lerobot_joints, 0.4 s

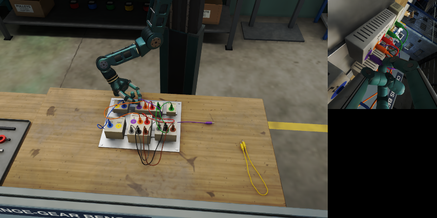R joints 41 7 74 30 -98 -118, 377 -20 923, 22 94 -27, 7 26 96, 16, tips 0 30 107, 8 4 150, -9 5 151. Torso joints 825. Base. Camera 1070 438 1866, -58 -27 -77, -42 91 0
{"j1.pos": 40.9, "j2.pos": 7.4, "j3.pos": 74.3, "j4.pos": 30.3, "j5.pos": -98.4, "j6.pos": -117.6, "grip.pos": 11, "thumb_x.pos": 0.0, "thumb_y.pos": 29.6, "thumb_z.pos": 106.6, "index_x.pos": 7.8, "index_y.pos": 4.5, "index_z.pos": 149.8, "middle_x.pos": -9.1, "middle_y.pos": 5.2, "middle_z.pos": 150.8, "t1.pos": 824.7, "forward.pos": 0.0, "left.pos": 0.0, "turn_left.pos": 0.0}

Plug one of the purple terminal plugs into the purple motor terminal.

{"j1.pos": 40.9, "j2.pos": 7.6, "j3.pos": 73.4, "j4.pos": 30.2, "j5.pos": -97.8, "j6.pos": -117.9, "grip.pos": 11, "thumb_x.pos": 0.0, "thumb_y.pos": 29.6, "thumb_z.pos": 104.5, "index_x.pos": -9.2, "index_y.pos": -5.5, "index_z.pos": 136.9, "middle_x.pos": 8.9, "middle_y.pos": -4.7, "middle_z.pos": 137.9, "t1.pos": 824.7, "forward.pos": 0.2, "left.pos": 0.0, "turn_left.pos": 0.0}
